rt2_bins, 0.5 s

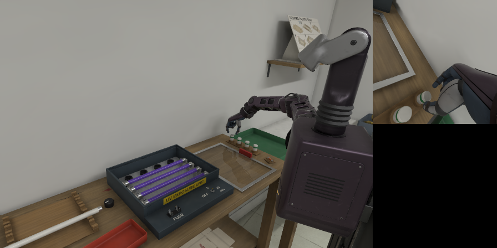R 385 -635 64, 0 0 -100, 100 0 0, 20, tips 12 17 105, 13 62 105, 5 37 62, -8 33 56, -18 33 50. Base. Camera 149 582 591, 36 -85 -38, -91 -40 4

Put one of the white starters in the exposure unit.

0 127 127 113 128 128 128 193 128 128 128 128 128 128 128 128 128 128 128 128 128 128 128 128 128 128
